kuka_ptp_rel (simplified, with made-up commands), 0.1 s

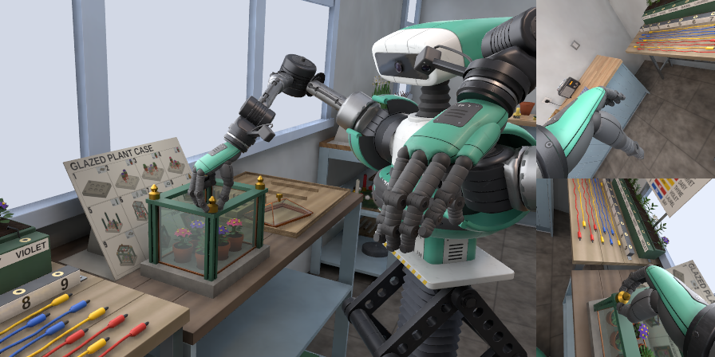R joints 130 42 -118 118 77 -58 68, 479 -77 208, -1 0 -100, 98 22 -1, 17, tips 15 31 124, 23 64 125, 7 62 125, -10 41 57, -22 41 51. L joints 72 125 -36 121 102 -80 30, 299 484 373, 0 1 -100, -91 -42 0, 96, tips 15 12 123, 21 -106 124, 4 -106 125, -13 -107 122, -28 -104 102. Torso joints 288. Base. Camera 562 937 550, -19 -95 -26, -98 18 5

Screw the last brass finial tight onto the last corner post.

R: PTP_REL {A1 -0.15, A2 -3.94, A3 0.48, A4 -1.97, A5 1.55, A6 -6.54, A7 10.79}
R: GRIP(2.0)
L: PTP_REL {A1 0.01, A2 0.02, A3 0.07, A4 0.04, A5 0.03, A6 -0.04, A7 0.04}
